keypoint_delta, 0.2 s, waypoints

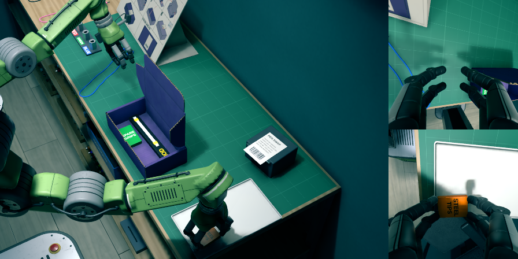R 40 1182 704, -3 100 4, 81 0 58, 55, tips 19 -37 146, 18 34 146, -18 35 146, -18 -36 146. L -237 1097 1335, 34 93 -13, 54 -30 -79, 27, tips 19 22 146, 18 -22 146, -18 -22 147, -18 22 147. Base. Camera 2033, 0 73 68, 100 0 0

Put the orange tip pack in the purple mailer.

R499482502512499508489499491t500511498i500486497m500485497r500516497 L499500499504498499499501506t500501501i500500501m500500500r500500500 B500500500
